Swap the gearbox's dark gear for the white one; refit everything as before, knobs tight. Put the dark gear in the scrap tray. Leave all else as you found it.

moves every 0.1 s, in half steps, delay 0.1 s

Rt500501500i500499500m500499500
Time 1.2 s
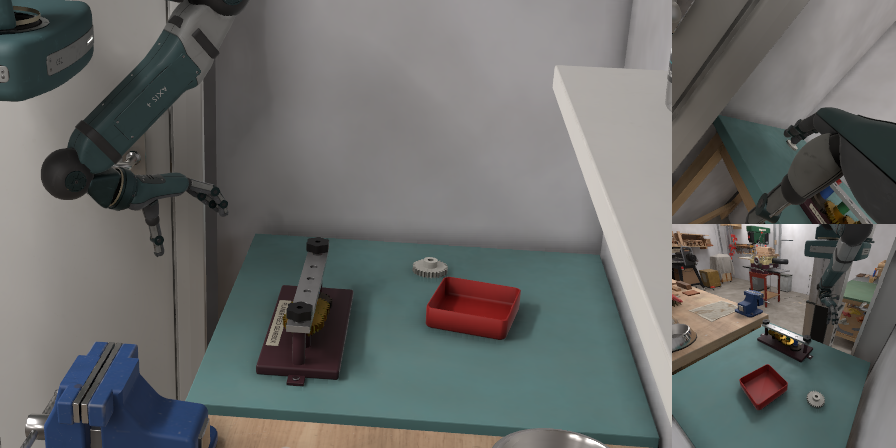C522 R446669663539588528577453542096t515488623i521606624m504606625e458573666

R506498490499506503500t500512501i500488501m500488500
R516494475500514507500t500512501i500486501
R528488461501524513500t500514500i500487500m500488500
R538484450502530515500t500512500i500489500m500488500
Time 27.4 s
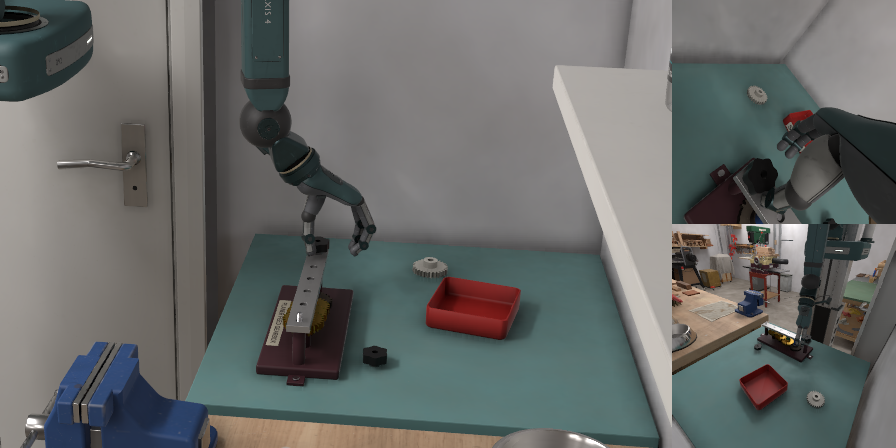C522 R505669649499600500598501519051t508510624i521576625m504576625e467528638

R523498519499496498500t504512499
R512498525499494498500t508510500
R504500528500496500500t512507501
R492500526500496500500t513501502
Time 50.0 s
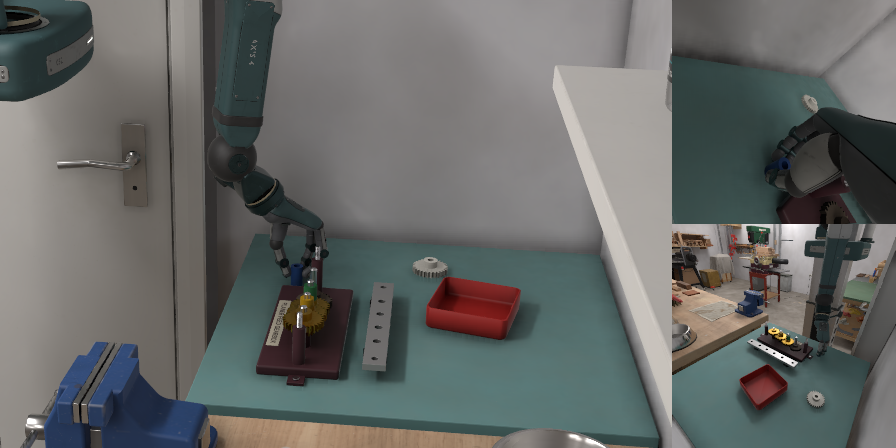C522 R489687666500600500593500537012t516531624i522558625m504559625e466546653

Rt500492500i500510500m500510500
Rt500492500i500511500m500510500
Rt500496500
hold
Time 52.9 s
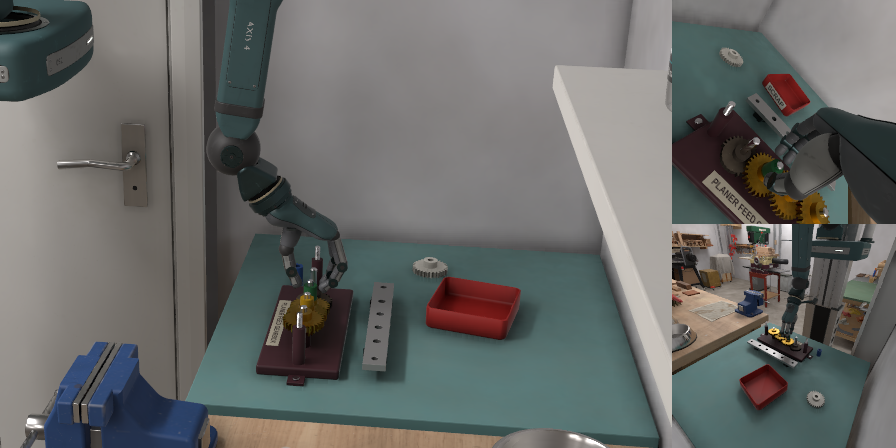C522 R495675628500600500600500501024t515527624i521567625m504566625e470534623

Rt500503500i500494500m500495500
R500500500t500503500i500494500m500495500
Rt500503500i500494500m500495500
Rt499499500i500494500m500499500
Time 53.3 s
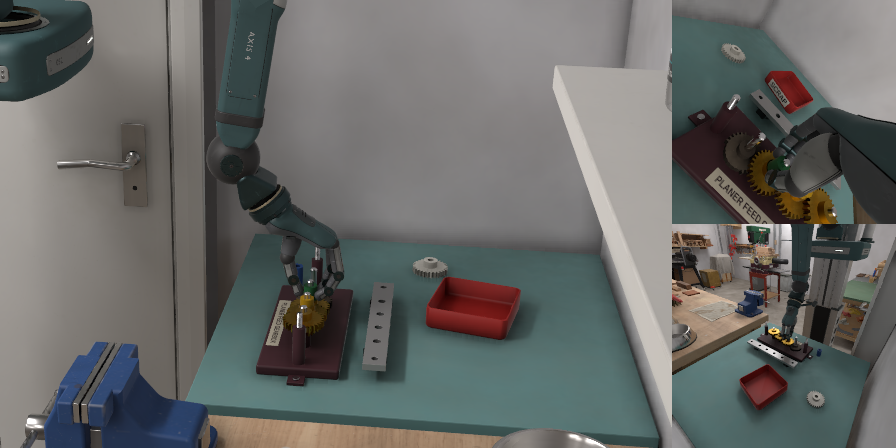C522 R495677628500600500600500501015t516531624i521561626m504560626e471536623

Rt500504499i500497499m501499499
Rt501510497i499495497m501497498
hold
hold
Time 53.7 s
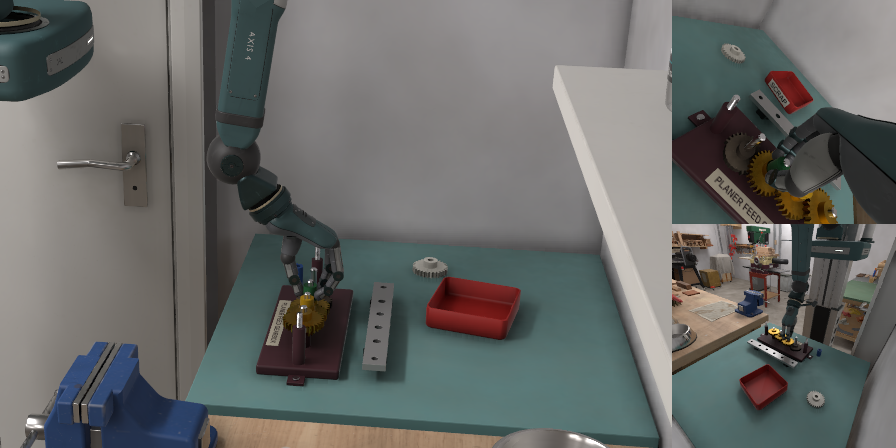C522 R495677628500600500600500502013t515531624i521559626m504559625e471536623

R499496498
R499480498i500495499
R500462500t500507498
R500450500
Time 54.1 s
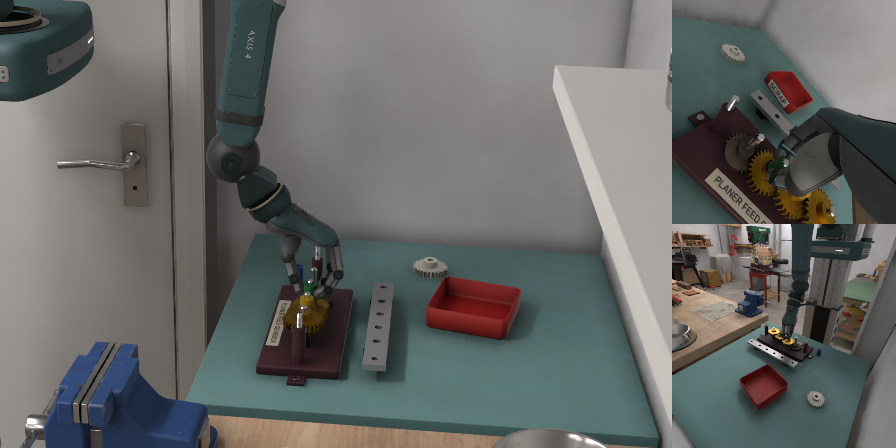C522 R495676628500600500600500501012t516532624i521560625m504559625e471535623

R501446502
R508436509500498500500
R518428520500494500500
R537436541500490500500
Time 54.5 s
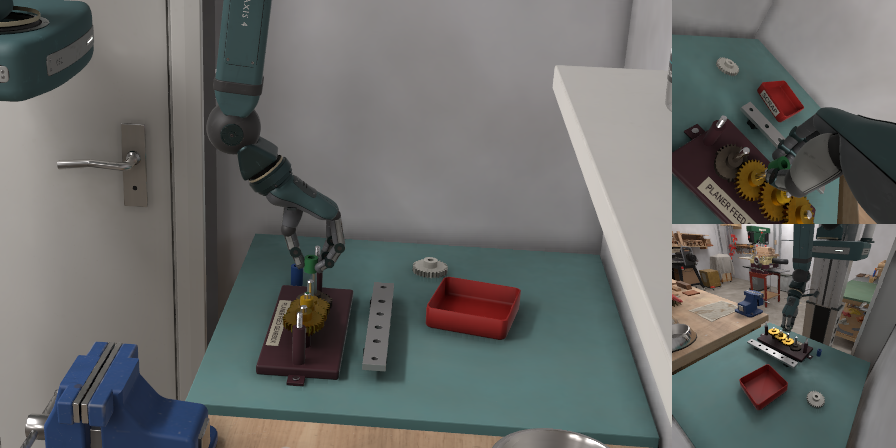C522 R496664628500600500600500502012t516532624i521559625m504559625e467523624

R553452560500486500500
R564472571500484500500
R567488577500484500500
R567506577500486500500
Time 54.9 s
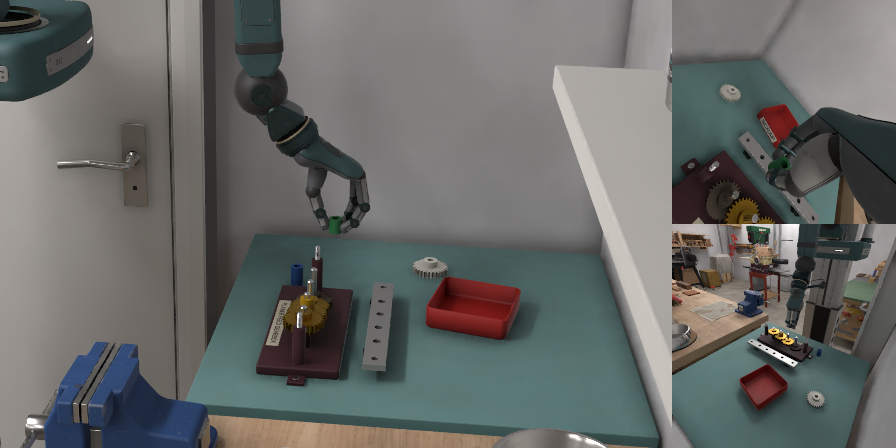C522 R506654639500600500599500511012t516532624i521559625m504559625e462514630

R564520576500486500500t501509498i500494498m500496498
R558542568502488499500t501510497m500495498
R548562555502492499500t501512497i500493498
R534582538502494499500
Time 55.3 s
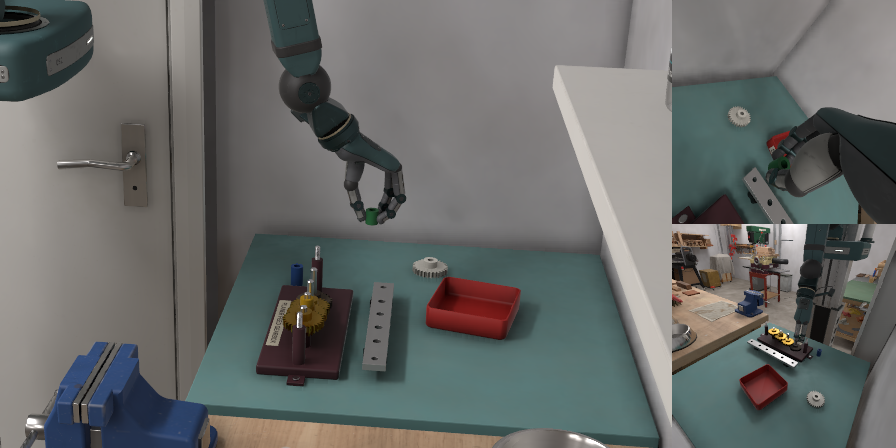C522 R520658654500600500598500521012t516532624i521559625m504559625e465521639

R520594523m500495498
R509600511m500494498
R502596503
R497580499
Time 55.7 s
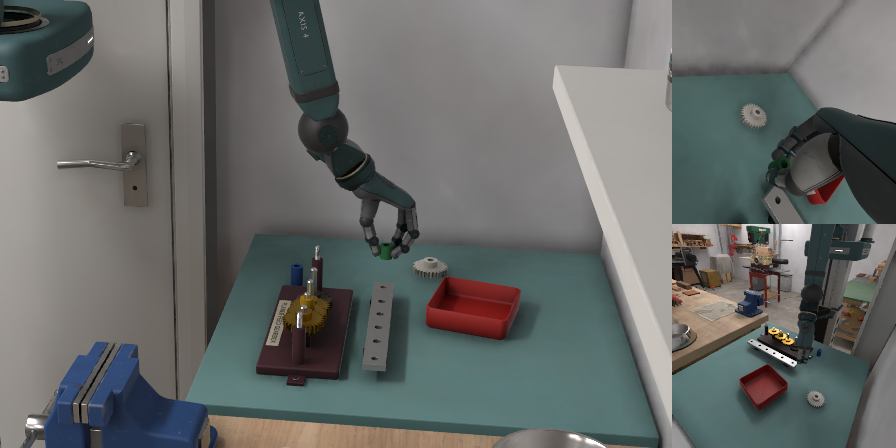C522 R525676660499600500597501524011t516533624i522559625m504559625e469541642

R497560499
R499532498t501510497i499494498m501495498
R499510498t501508498i499495498m500496498
Rm500496498
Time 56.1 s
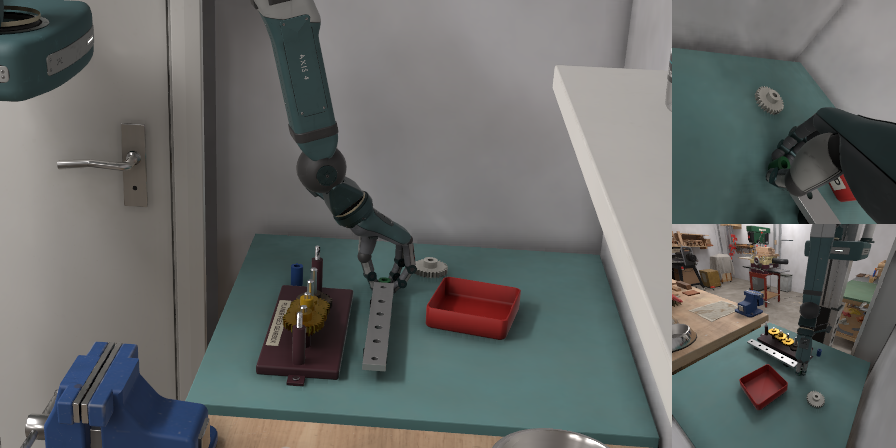C522 R525689660500600500597500524011t516532624i522558625m504559625e470553643

hold
Rt501506498i500497499m500497499
Rt500502500i500499500m500499500
Rt500499500i500501500m500501500
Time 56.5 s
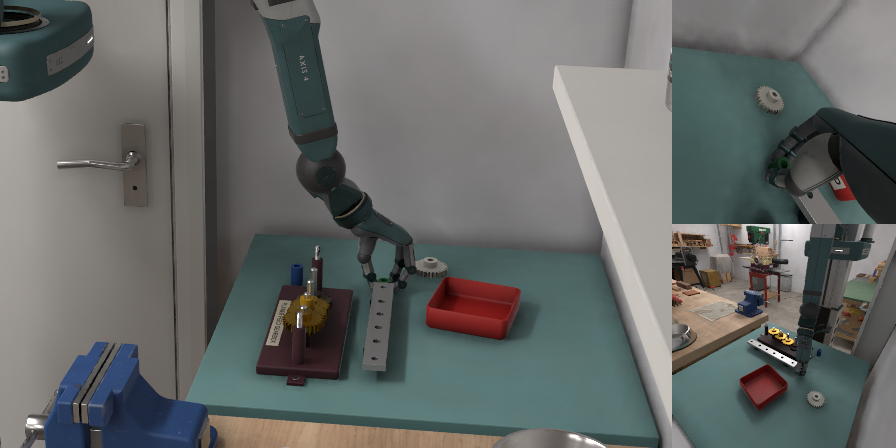C522 R525689660500600500597500524012t516532624i521559625m503559625e470553643

Rt500497500i500503500m500503500
Rt500495500i500505500m500505500
Rt499491500i500510500m500512500
R500498500t499495500m501509500
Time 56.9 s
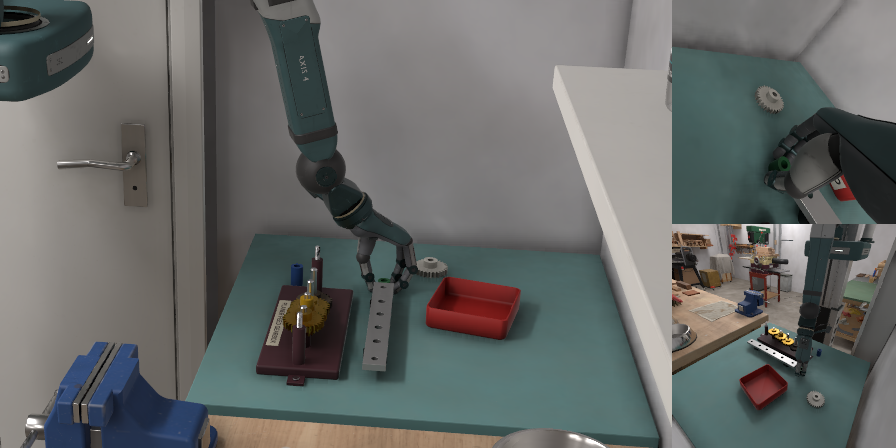C522 R525689660500600500597500524021t516527624i521563625m503563625e470553643

hold
hold
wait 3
R500494500
R500464500
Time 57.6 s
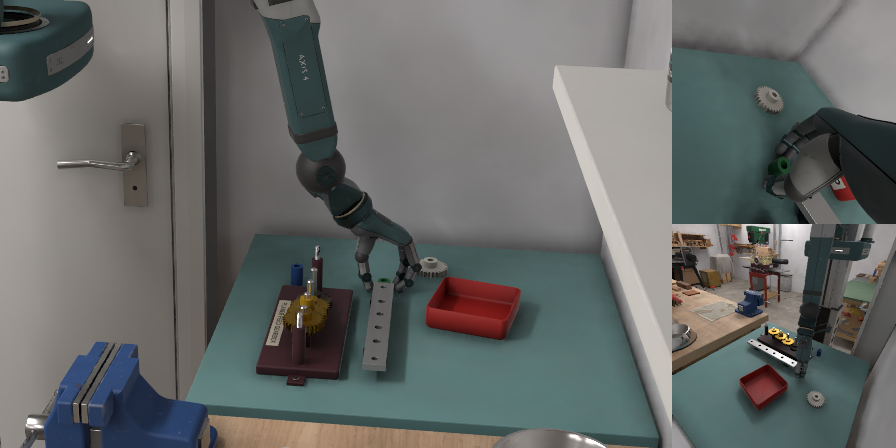C522 R525689660500600500597500524032t515523624i521570625m504571625e470553643

R498434497
R488418484500502500500
R477420467500504500500
R464440445500508500500
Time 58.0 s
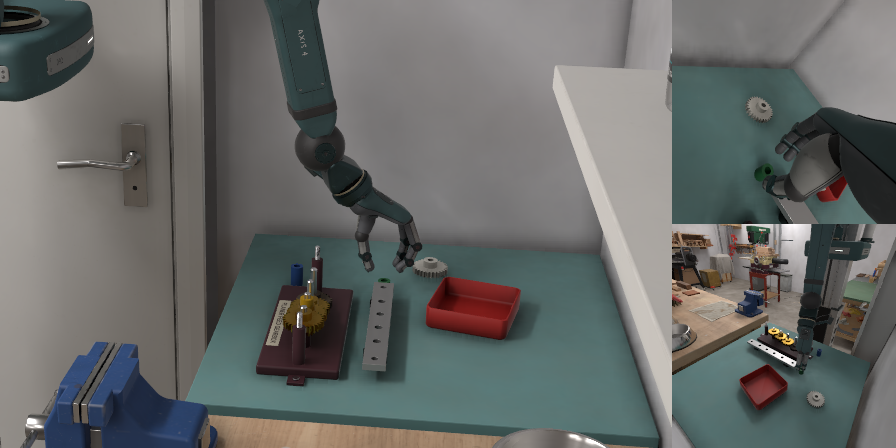C522 R524678659501600500597499523032t515523624i521570625m504571625e470541642

R452462428499512503500
R443480417499516503500
R442492416500518500500
R441500414500518500500
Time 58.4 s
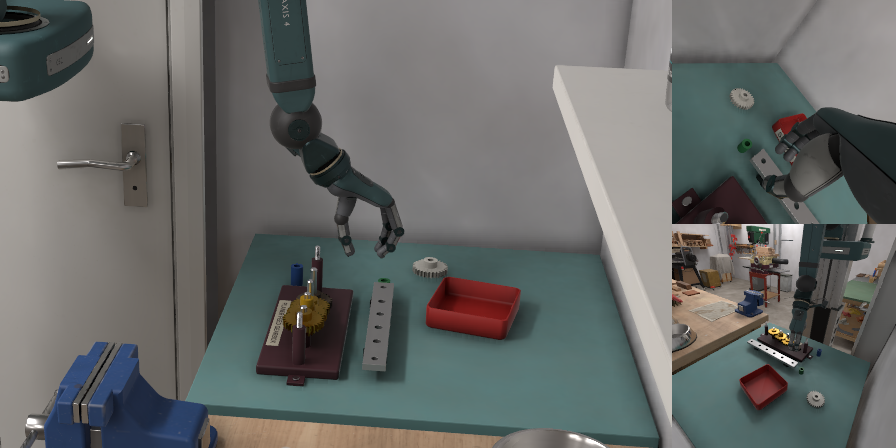C522 R514668645500600500599500515032t515523624i521570625m504571625e468529634

R441500414498518501500
R441502414498520501500
R445504416500520500500
R453508430500518500500
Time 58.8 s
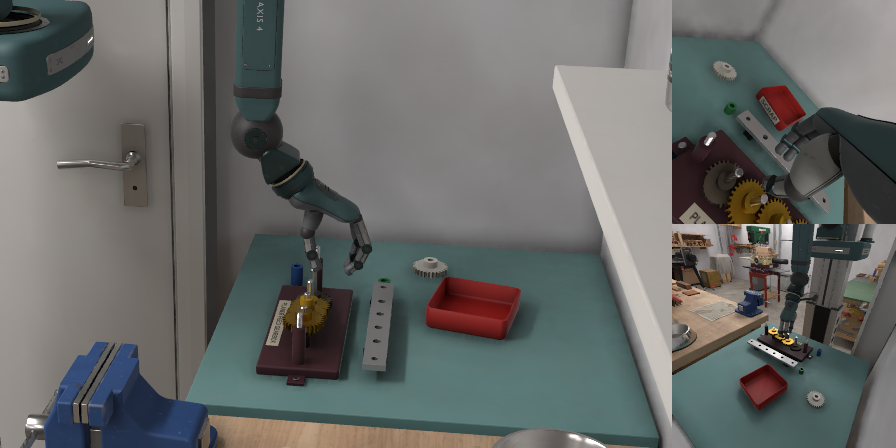C522 R502668628501600500600499501032t515523624i521570625m504571625e469527624

R465510447499514503500
R482506469
R495502487
hold
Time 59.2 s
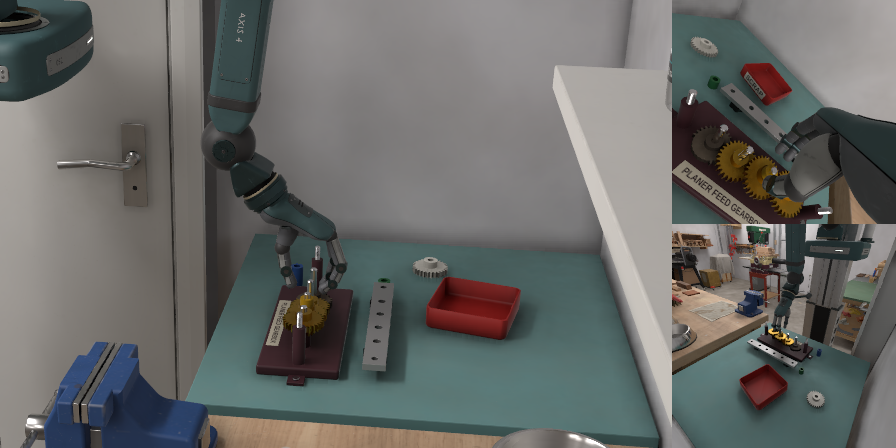C522 R494669617500600500600500491032t515523624i521570625m504571625e469529615

hold
hold
hold
R500522500t500505500i500495500m500495500
R500540500
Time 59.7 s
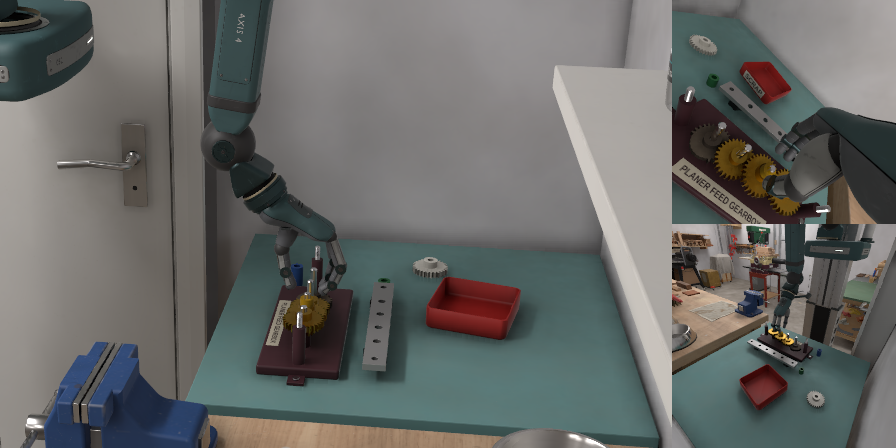C522 R494670617500600500600500491032t515524624i521570625m504570625e469529615

R500534500t500505500i500495500m500495500
Rt500504500i500495500m500495500
Rt500504500i500495500m500495500
Rt500504500i500495500m500495500
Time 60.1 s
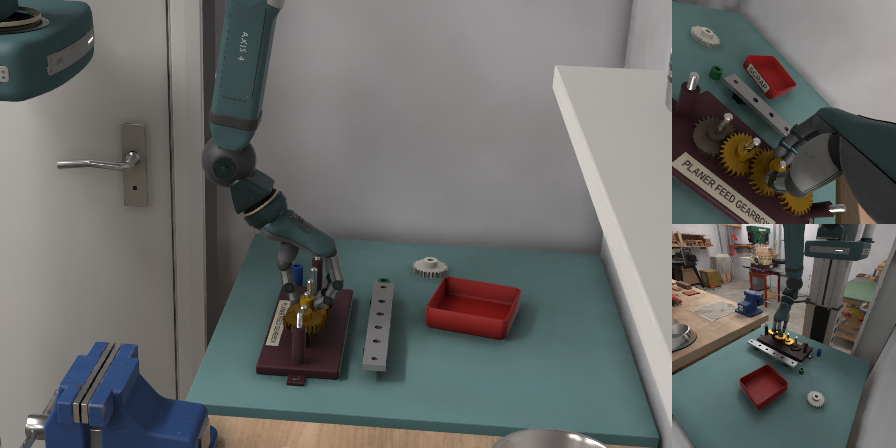C522 R494675617499600500600501491018t515530624i521563625m504563626e470534615

Rt500504500i500495500m500494500
R500500500t500499500m500497500
Rt500505499i499497499m500499499
Rt501511497i499495498m500498498
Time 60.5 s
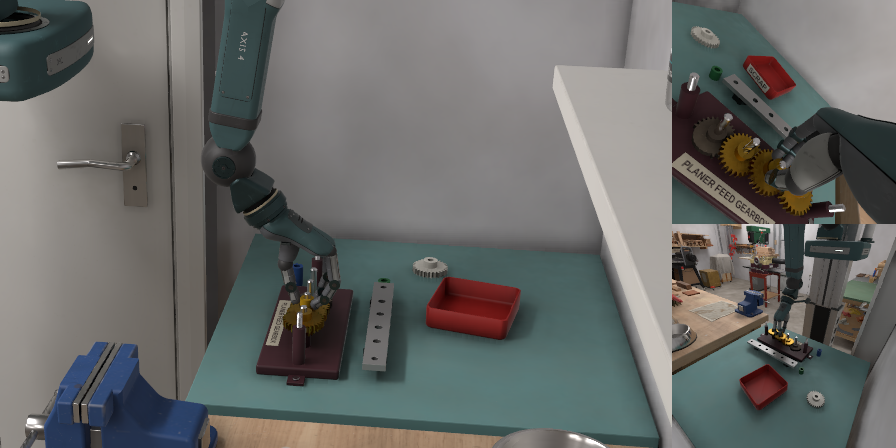C522 R494675617500600500600500491014t515530625i522559626m504560626e470534615

Rt501515496i499493497m500497498
R499498498t501513496m500496498
R500486500t501513496i500491497m500494498
R500472500
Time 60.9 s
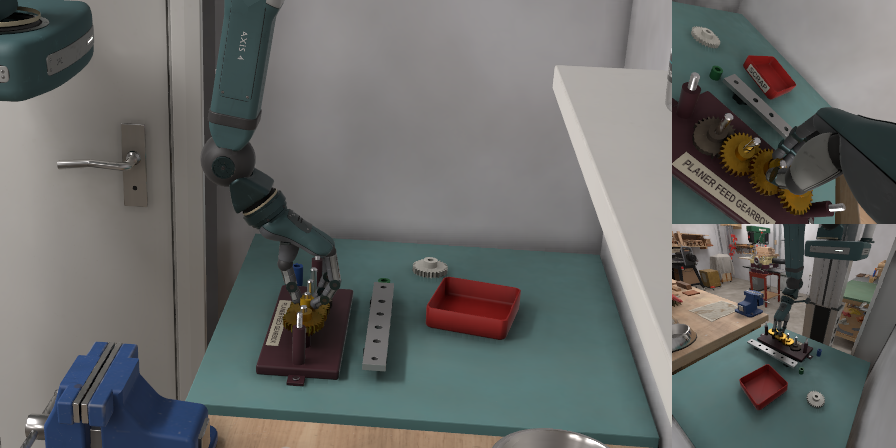C522 R494675617499600500600501491011t516533624i521559625m504560625e470534615

R500462500
R502456499
R512440497
R530424496
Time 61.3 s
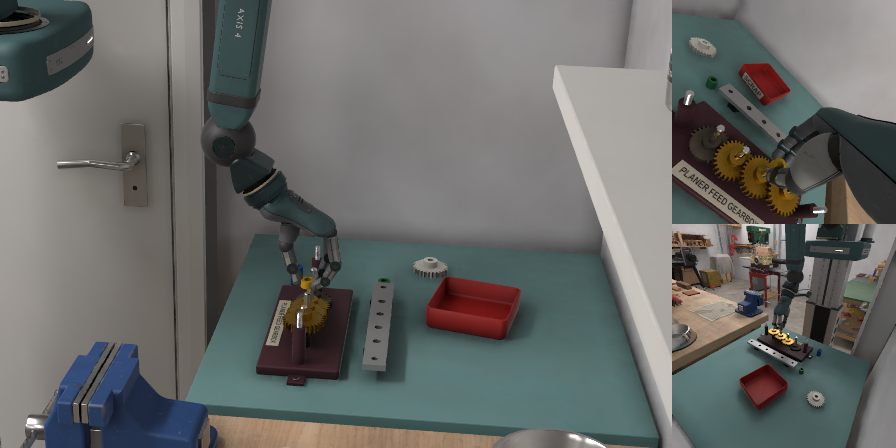C522 R495666617500600500600500491011t516533624i522558625m504560626e468527615

R557430495
R583446492
R602468490
R609486488
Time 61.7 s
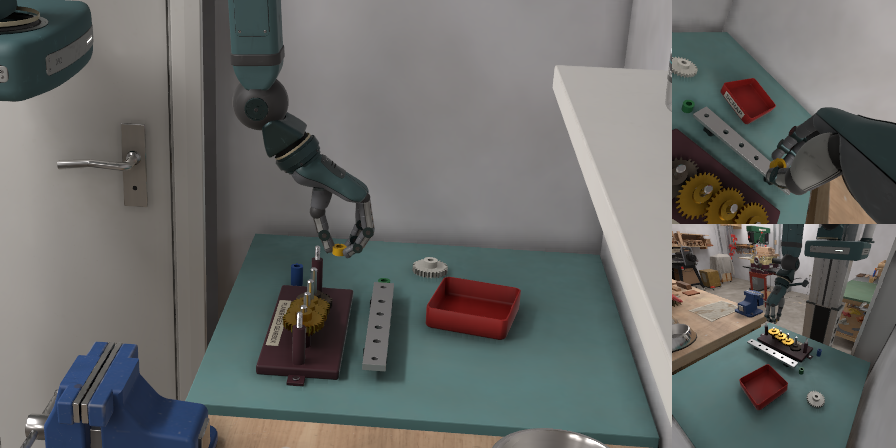C522 R508653615499600500600501491011t516533624i522558625m504560626e463514615

R609504488
R605518490501500497500
R594540492
R580564491
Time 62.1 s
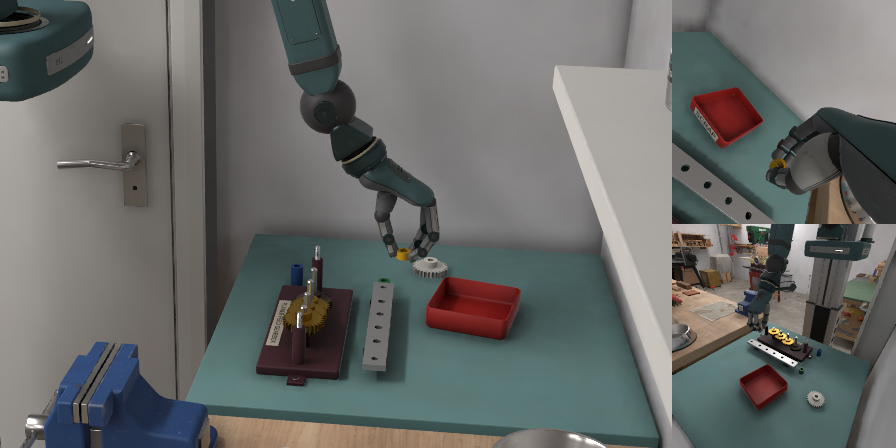C522 R531655613500600500600500491011t516533624i522558625m504560626e466520615

R556588493
R532602495
R513608499
R502604499
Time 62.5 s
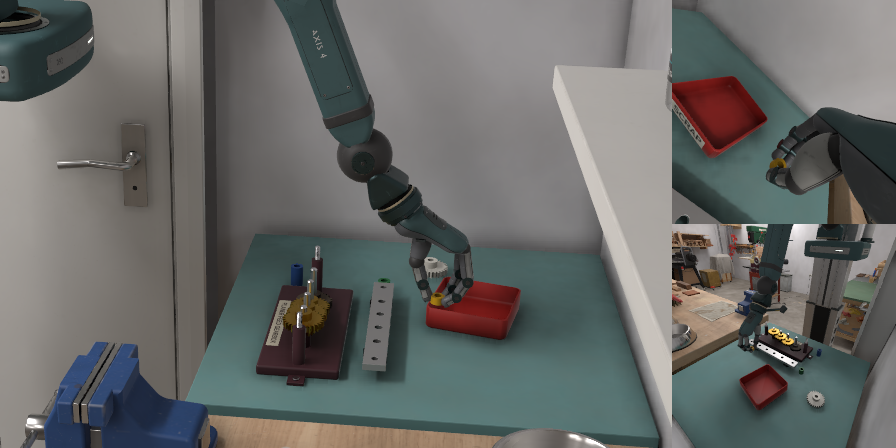C522 R542673612499600500600501491011t516533624i522558625m504560626e471540615

R497586499
R497562499
R498534501
hold
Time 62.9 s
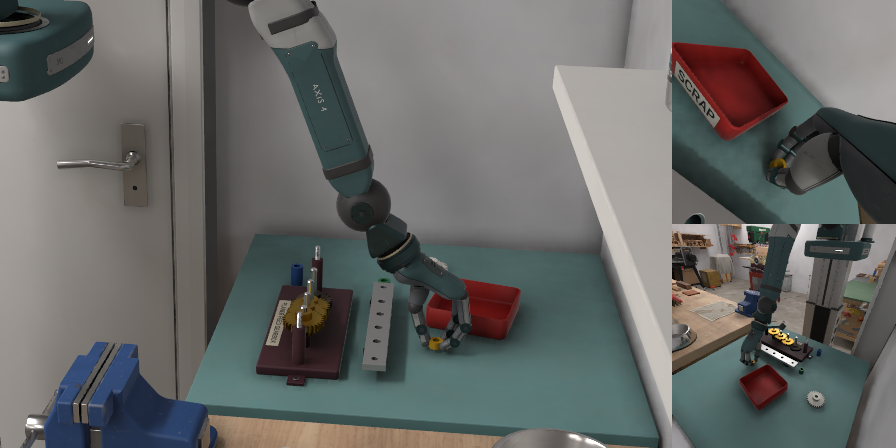C522 R542690612500600500600500491011t516533624i522558625m504560626e472558614

R497504499500500500500
hold
Rt501510497i499494498m500496498
R500502500t500503499i500498499m500499499
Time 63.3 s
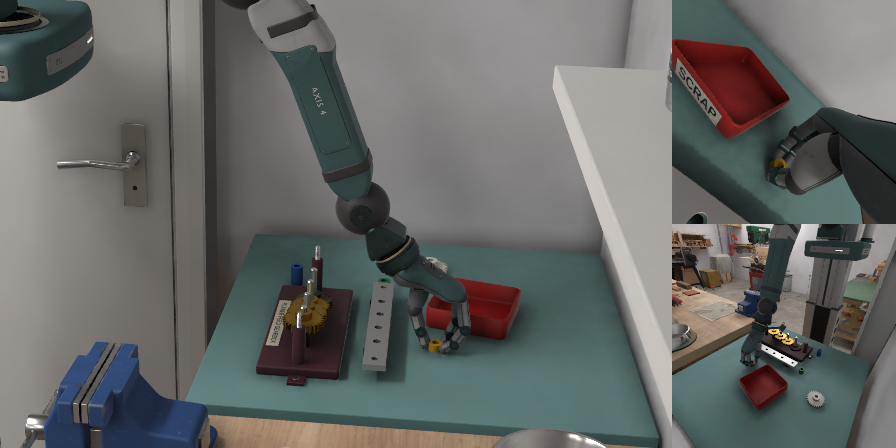C522 R542690612500600500600500491011t515533624i522558625m504560626e472559614

R500500500t500499500i500501500m500501500
R498498501t500497500i500503500m500503500
R497496499t500495500i500505500m500505500
R499486498t500483500i500517500m500516500
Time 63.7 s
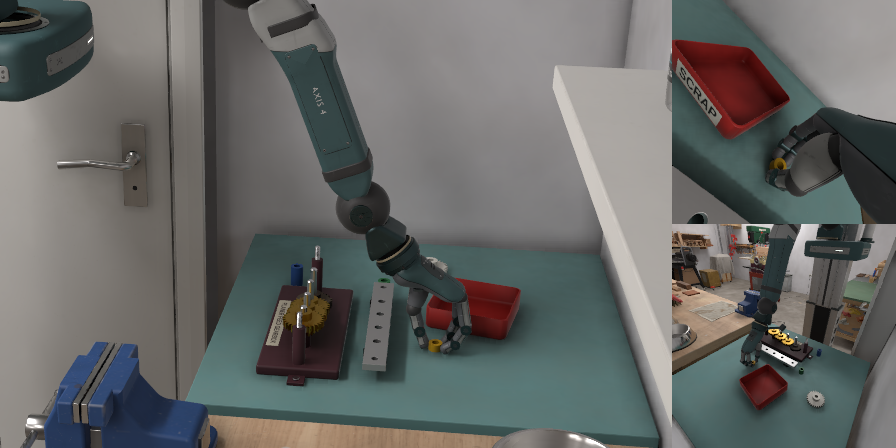C522 R542690612500600500600500491016t515531624i522561625m504562626e472559614

R499470498t500475500i500526500m500525500
R492442498t500481500m500520500
R478422499500502500500
R455420494i499503500
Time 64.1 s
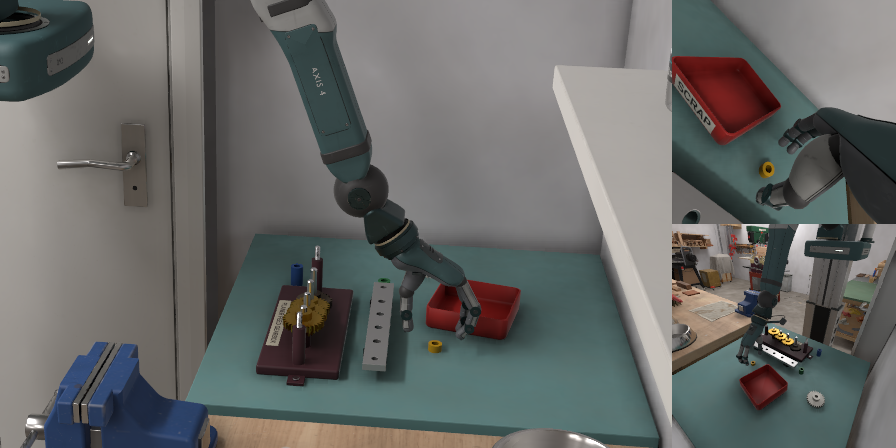C522 R540681612500600500600500491063t515508625i522586626m504586626e472552614

R432434491500504500500
R415456489501504502500
R405476488501504502500
R398492487501506502500
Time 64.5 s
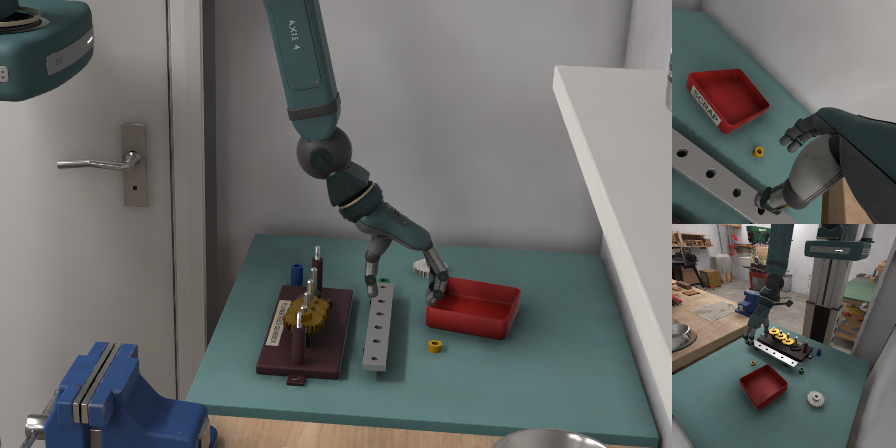C522 R526669610501600500599499488067t515506625i521588626m504588626e470534613

R397498485501506502500
R397502485501506502500
R401504485500506500500
R419508487500506500500
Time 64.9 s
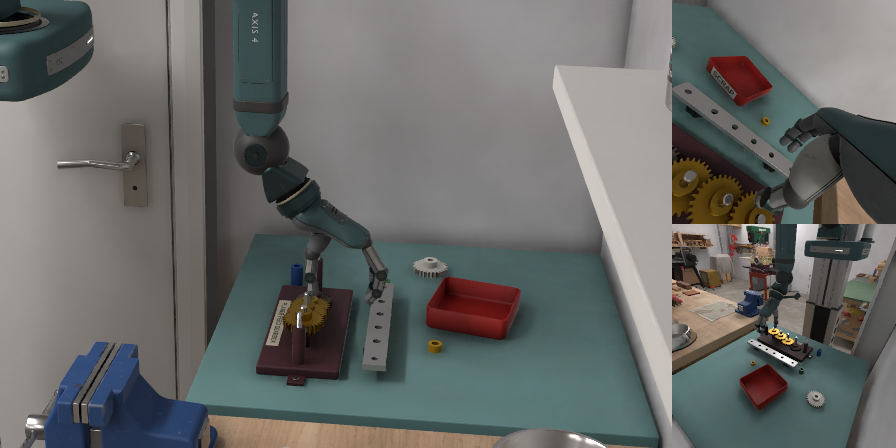C522 R504668607501600500599500484067t515506625i521588626m504588626e468528610

R439510491
R467506496499502503500
R489502497
hold
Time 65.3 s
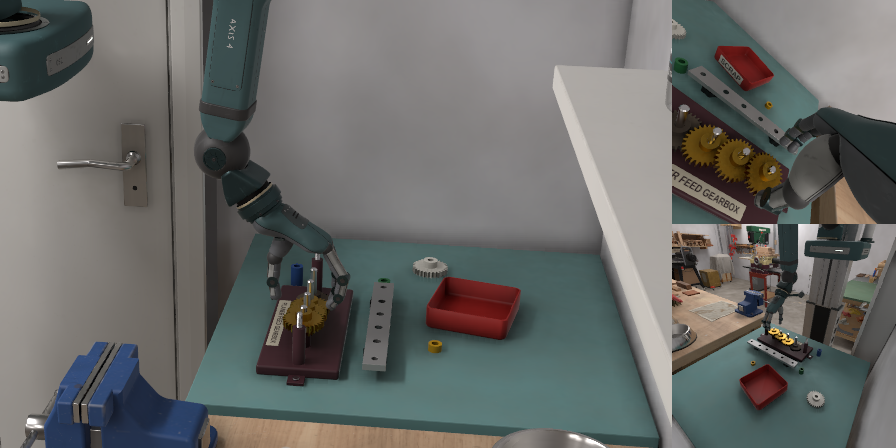C522 R493669606500600500598500481067t515506625i521588626m504588626e468529607

hold
R502520499t500505500i500496500m500495500
R500540500
R500548500t500505500i500496500m500495500
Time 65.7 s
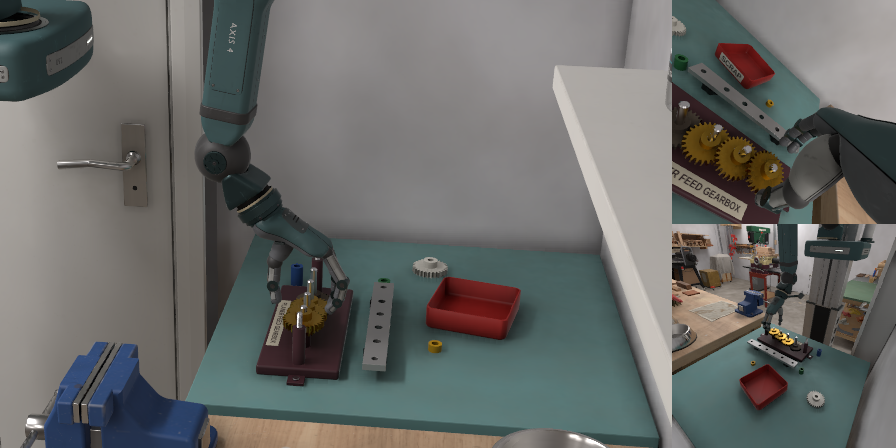C522 R493672605500600500598500481062t515508625i521585626m504585626e468530607

R500542500t500504500i500496500m500495500
R500524500t500504500i500496500m500495500
R500508500t500504500i500495500m500494500
Rt500504500i500495500m500494500
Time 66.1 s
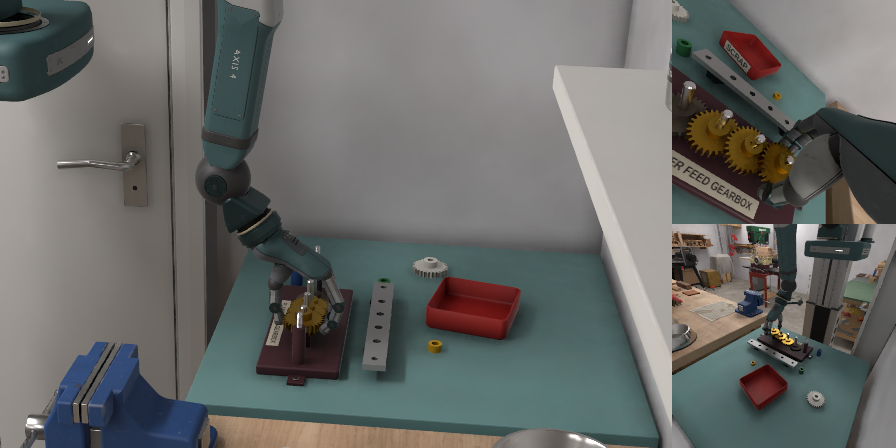C522 R493679605500600500598500481051t515513625i521580626m504579626e470538606

Rt500499500i500498500m500500499
Rt500505499i500497499m500498499
Rt500512499i500494499m501496499
Rt501517498i500491499m501494499
Rt501515498i500491499
Rt501516497i500489498m500492498
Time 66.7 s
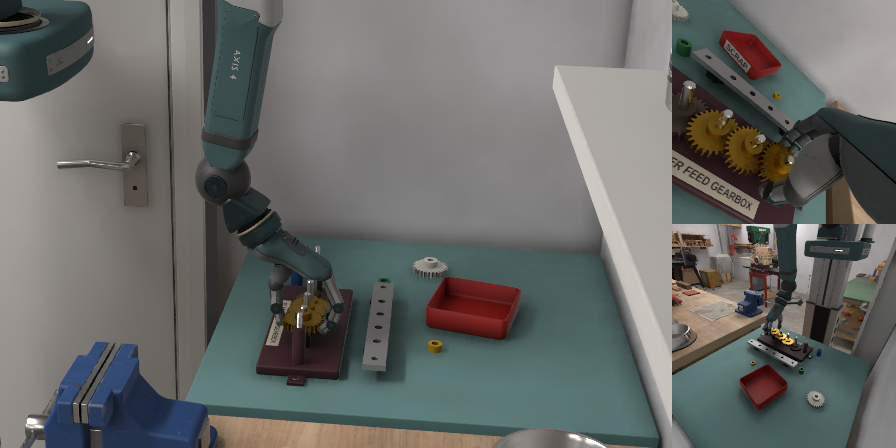C522 R493679605500600500598500481048t515515624i521578625m504578625e470538606

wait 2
R500494500
R500474500
R500452500
R498436501
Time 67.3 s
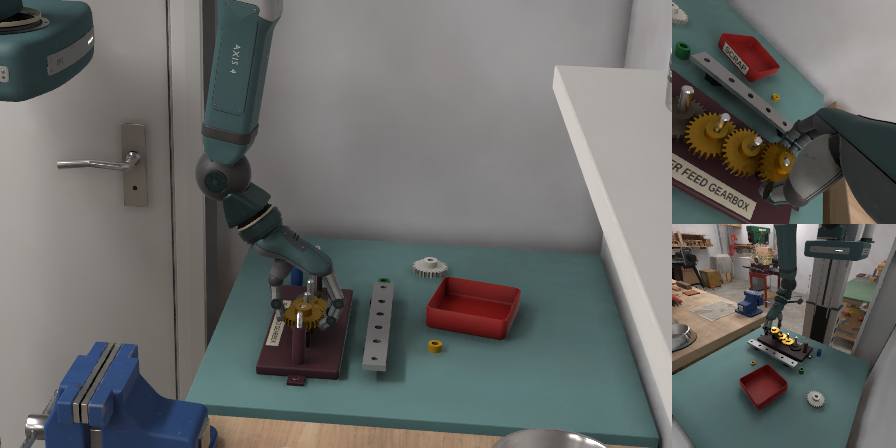C522 R493676605500600500598500481047t515515624i522577625m504577625e469537606

R501428502
R508418502
R520410502
R545414502500498500500
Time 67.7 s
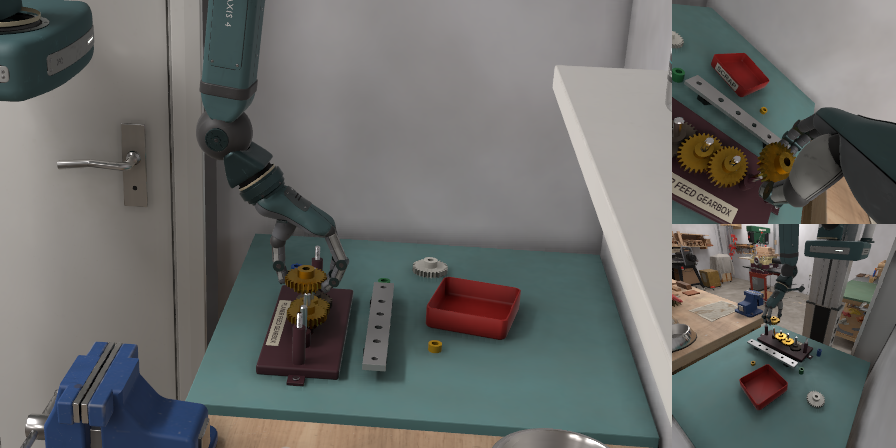C522 R495660606500600500598500481047t515515624i522577625m504577625e465522607

R571426503500496500500
R593448504500494500500
R605470506500494500500
R611486505
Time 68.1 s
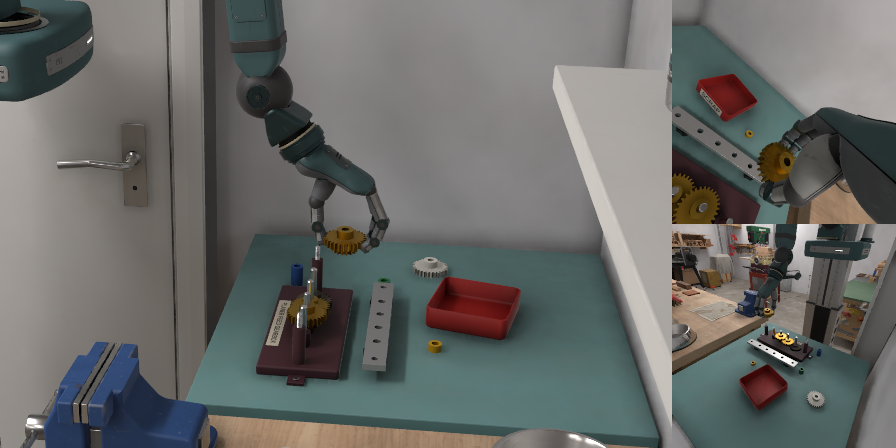C522 R510647606500600500599500484047t515515624i522577625m504577625e459509610

R612494507500496500500
R612500507499496498500
R611502505499496498500
R607514505499496498500t502517498i499490499m500494499
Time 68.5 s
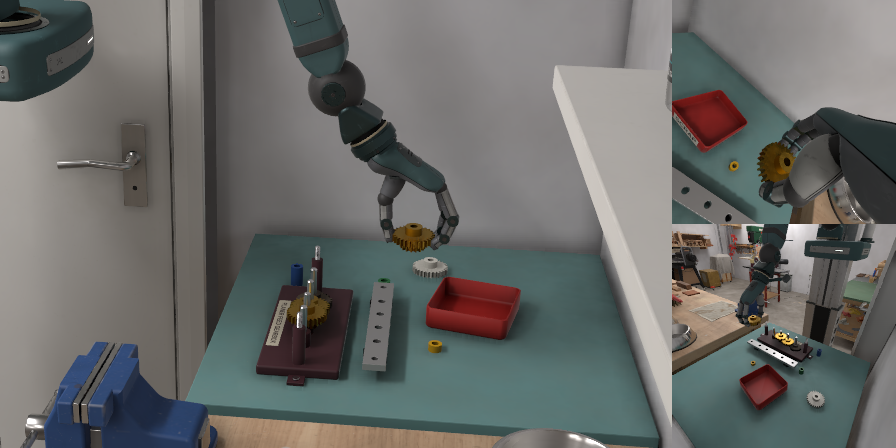C522 R534647608500600500599500487047t515515624i522577625m504577625e463515612

R602530506
R586556506501498497500
R566580503
R539598503
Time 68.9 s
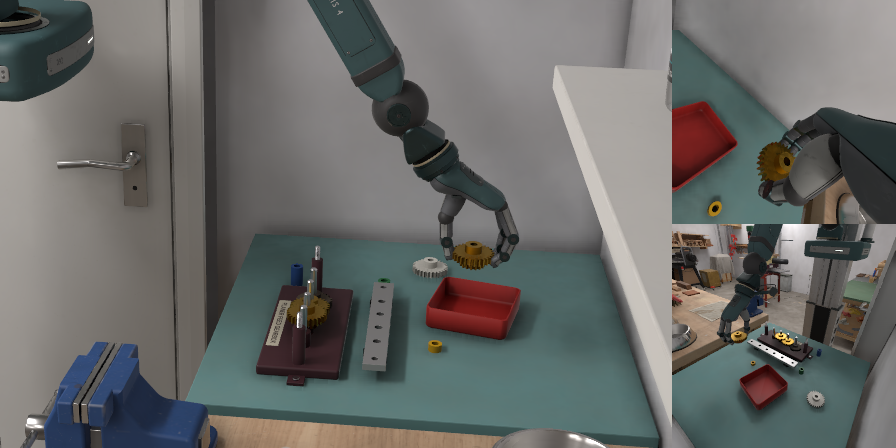C522 R554655609499600500599501490047t516515625i521578625m504577625e469531614

R519608501
R504610500499500498500
R499606498
R497586499
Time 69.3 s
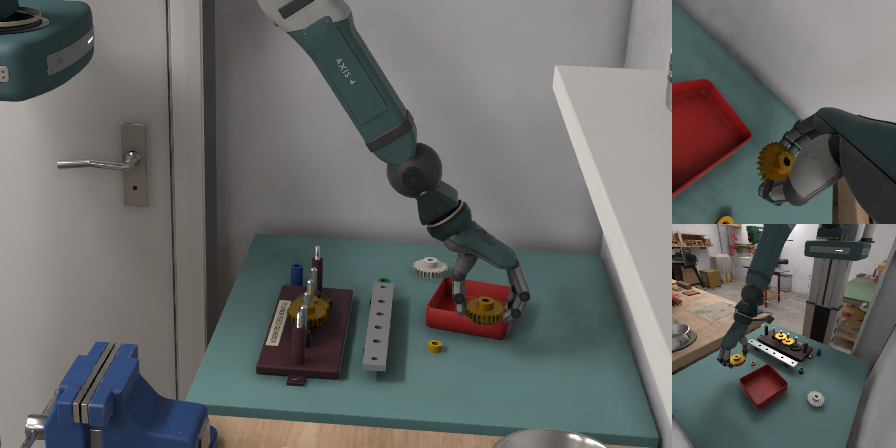C522 R558678609499600500599501490047t516516625i521578625m503577625e472555614

R497562499
R497532499
hold
hold
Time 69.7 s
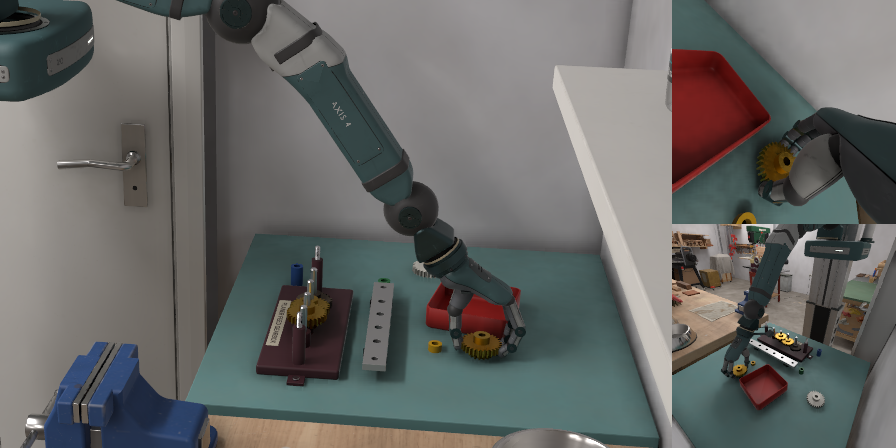C522 R558689609500600500599500490047t516515625i521578625m503577625e471570614

hold
Rt500512498i499492499m501495499
Rt500504500i500497500m500498500
Rt500499500i500501500m500501500
Rt500497500i500503500m500503500
Rt500495500i500505500m500505500
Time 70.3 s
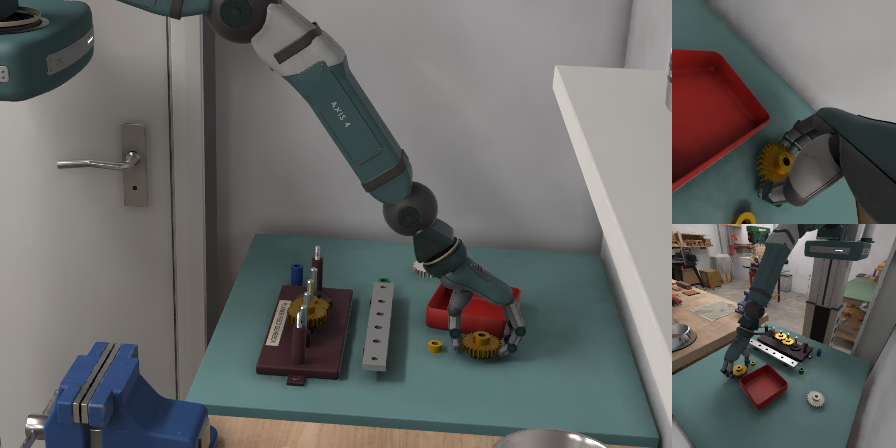C522 R558689609500600500599500490050t516514625i521579626m504578626e471570614

Rt500491500i500509500m500510500
Rt499494500i500506500m500508500
Rm500504500
hold
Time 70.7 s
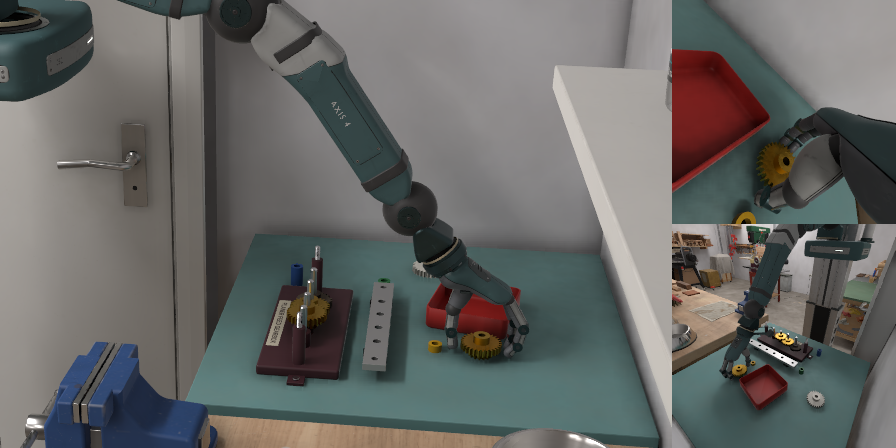C522 R558689609500600500599500490066t515506625i521587626m504587626e471570614

hold
R500494500
R500466500m501500500
R496434500
R480416502
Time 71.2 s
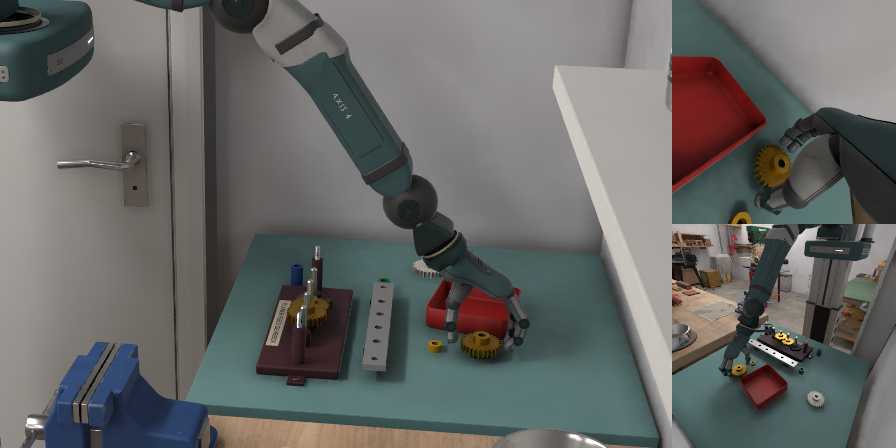C522 R558684609500600500599500490066t515506625i521587626m504587626e471567614

R459420505
R433440508
R412462511
R399482512
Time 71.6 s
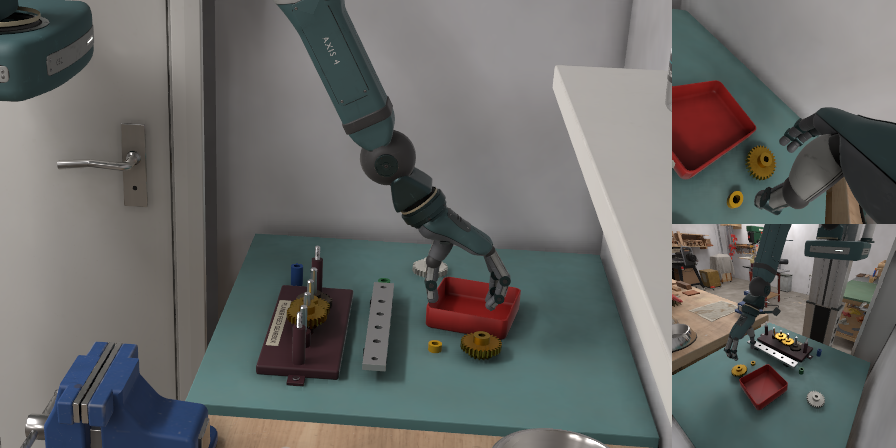C522 R547669610501600500599499490067t515506625i521587626m504587626e472544614

R397492513
R397498513499498503500
R397502513
R397502513
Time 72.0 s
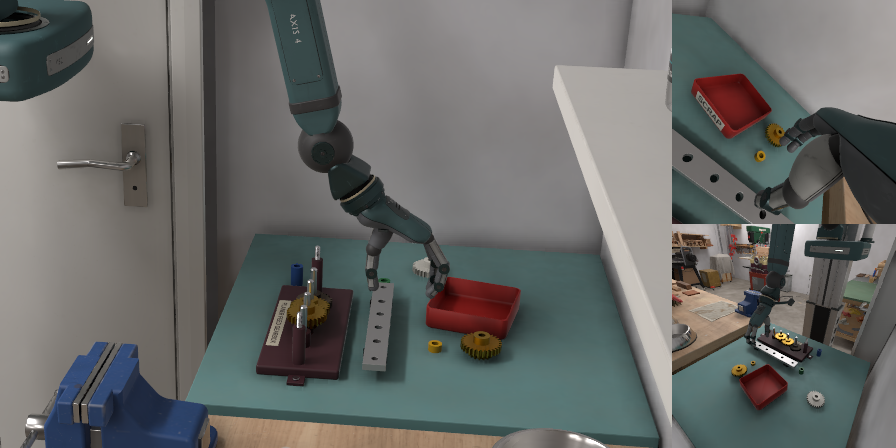C522 R526668613500600500600499491067t515506625i521587626m504587626e470532614

R397502513
R399506512
R403512512
R423520510
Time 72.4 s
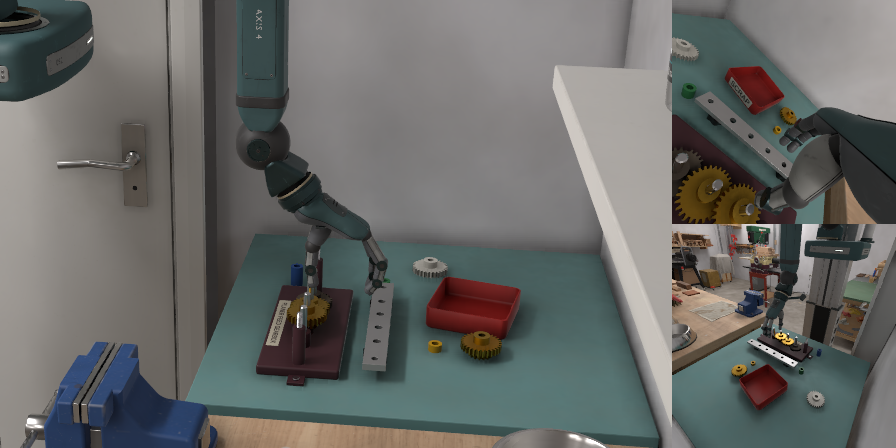C522 R504668615500600500600500491067t515506625i521587626m504587626e468528615

R447526508
R472518504500500500500
hold
hold
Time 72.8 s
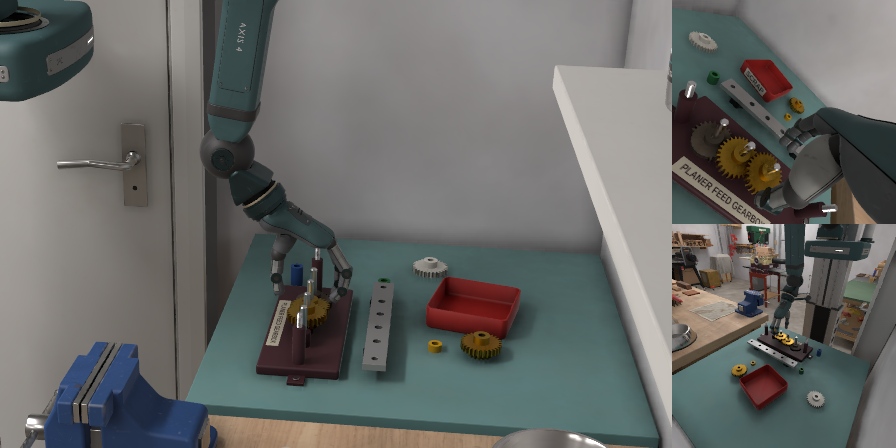C522 R494672617500600500600500491067t515506625i521587626m504587626e469531615

hold
R500520500t500504500i500496500m500495500
R500540500
R500548500t500504500i500496500m500495500
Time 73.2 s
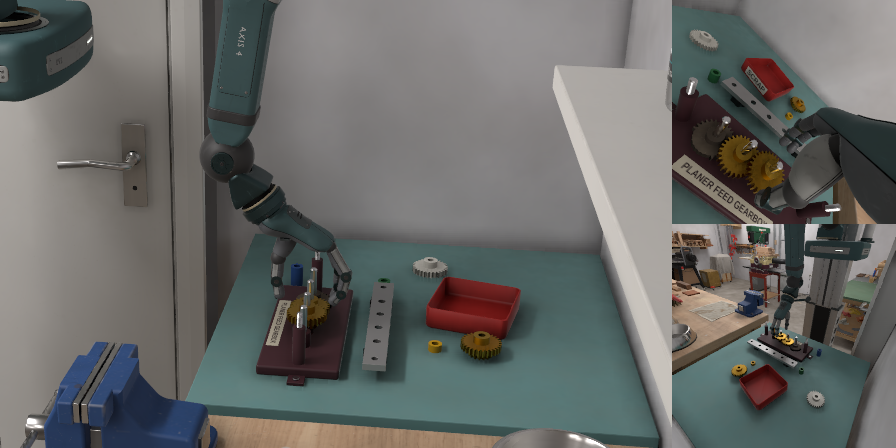C522 R494675617500600500600500491062t515508625i521585626m504585626e470533615

R502542499t500504500i500495500m500495500
R500524500t500504500i500495500m500494500
Rt500504500i500495500m500494500
R500500500t500504500i500495500m500499500
